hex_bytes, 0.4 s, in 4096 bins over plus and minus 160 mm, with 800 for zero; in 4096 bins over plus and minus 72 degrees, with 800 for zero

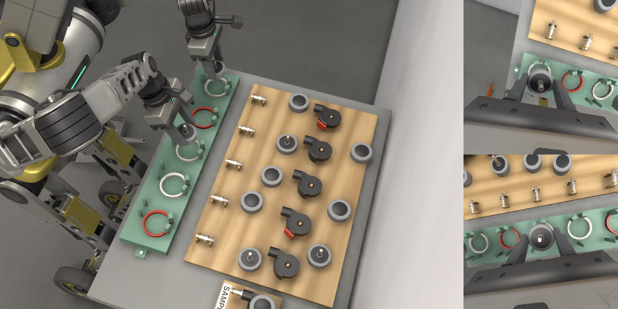R -109 1061 724, 40 91 -11, -27 0 -96, 51. L -43 1062 921, 21 98 -6, -27 0 -96, 51. Base. Camera 1174, 0 85 53, 100 0 0

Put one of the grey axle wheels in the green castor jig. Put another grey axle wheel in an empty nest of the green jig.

800800800800800800A5E800800800800800800A5F8218007FF
